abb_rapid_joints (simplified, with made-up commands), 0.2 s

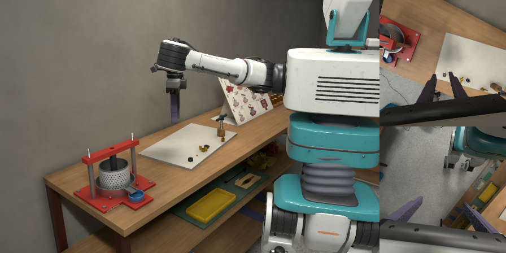R joints 122 50 -89 115 -60 104 -110, 351 -200 350, 0 0 -100, 0 100 0, 128. L joints 65 129 -71 116 -76 83 85, 176 570 204, 0 0 -100, 99 10 0, 40. Torso joints 391. Base. Camera -1037 228 645, 91 21 -36, 23 -97 0
T_ROB_R: MoveAbsJ [121.8,49.8,-88.7,115.3,-59.8,103.5,-110.4], v10, fine, tool0;
T_ROB_R: g_MoveTo 128.0;
T_ROB_L: MoveAbsJ [65.4,129.3,-71.1,116.3,-76.4,82.8,84.6], v10, fine, tool0;
T_ROB_L: g_MoveTo 39.8;
Set_torso [390.6];
Set_base [0.0,0.0,0.0];

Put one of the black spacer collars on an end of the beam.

T_ROB_R: MoveAbsJ [121.8,49.7,-88.7,115.2,-59.8,103.6,-110.5], v200, fine, tool0;
T_ROB_L: MoveAbsJ [65.5,129.7,-71.2,116.7,-76.5,82.5,84.8], v400, fine, tool0;
Set_base [-17.8,-0.7,5.3];
